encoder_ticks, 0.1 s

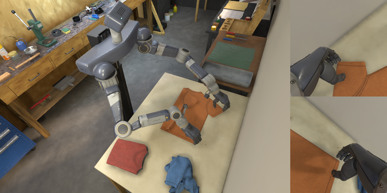R joints 35 61 -81 80 33 -65 47, 614 -149 836, 2 0 -100, 100 1 2, 42, tips 15 18 124, 21 75 125, 4 75 125, -12 76 122, -28 78 109. L joints 24 69 -80 56 44 -55 39, 696 154 835, 2 0 -100, -100 0 -2, 42, tips 15 -18 124, 21 -75 125, 4 -75 125, -13 -76 122, -28 -77 109. Torso joints 543. Base. Camera 724 -708 1859, -41 53 -75, 85 51 -10
2449,2743,1127,2962,2423,1306,2582,42,15,18,124,21,75,125,4,75,125,-12,76,122,-28,78,109,2317,2833,1143,2682,2550,1428,2492,42,15,-18,124,21,-75,125,4,-75,125,-13,-76,122,-28,-77,109,543,0,0,2048

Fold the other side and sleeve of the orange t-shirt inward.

2447,2728,1121,2948,2409,1325,2582,43,15,18,124,21,75,125,4,76,125,-12,76,122,-27,77,109,2312,2819,1141,2666,2540,1446,2491,42,15,-18,124,21,-75,125,4,-76,125,-12,-76,122,-28,-78,110,543,0,0,2048
